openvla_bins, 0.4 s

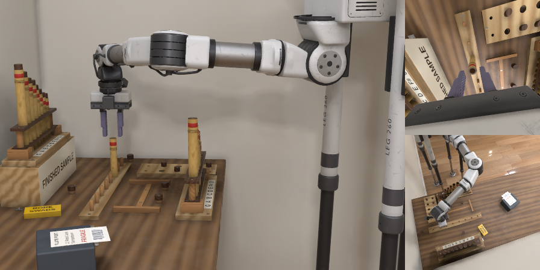R -263 -8 1736, 1 97 25, 100 1 -7, 33. Base. Camera 1308, -1 -97 -24

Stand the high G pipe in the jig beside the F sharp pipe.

128 150 134 128 128 128 77 128 128 128
